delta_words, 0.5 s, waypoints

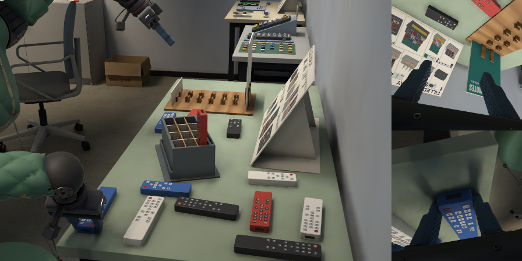R -242 601 879, 6 86 50, -99 0 12, 42. L -86 312 1464, 64 76 13, -20 0 98, 68. Base. Camera 617, 0 39 92, 100 0 0

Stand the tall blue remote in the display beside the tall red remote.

R right 1 up 19 ccw 1 tipright 1 close 10 L right 0 B500500500
